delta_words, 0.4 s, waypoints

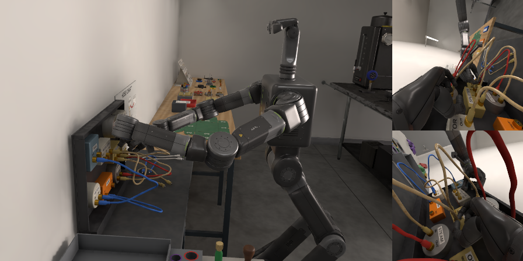R -251 520 1328, -63 60 -49, -2 -64 -77, 0, tips 20 39 105, 19 55 107, 6 45 62, -10 43 56, -22 42 51. L -242 429 1237, -47 70 54, -40 38 -84, 13, tips 18 -27 106, 17 -67 107, 6 -43 75, -10 -41 66, -22 -39 59. Base. Camera 1513, 1 29 96, 100 -4 0

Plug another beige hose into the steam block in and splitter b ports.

R left 11 down 2 away 10 cw 1t501521487i504480486r500500500l501500500 L right 0 tipaway 0 close 1t500501500i500500500m500500499r500500500l500500500 B500500500
